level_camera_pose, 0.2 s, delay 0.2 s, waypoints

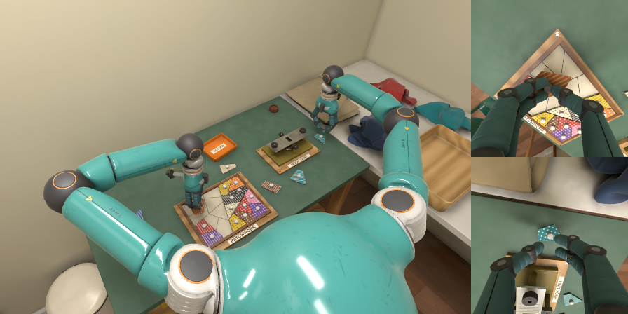R 347 820 926, 3 100 -4, 72 -5 -69, 16, tips 0 -17 145, 12 16 146, -12 16 147. L -127 800 555, -1 100 -5, 21 5 98, 3, tips 0 10 144, 12 -10 146, -12 -9 145. Base. Camera 882, -1 73 68, 100 1 0
R587705482503600496572495431016t500500500i500500500m500500500 L468700389499600495521505598003t500500500i500500500m500500500 B500500500

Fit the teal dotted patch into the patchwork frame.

R587705482503600496572495431017t500499500i500501501 L487704377500600495501505600000t500494498i500506498m500505498
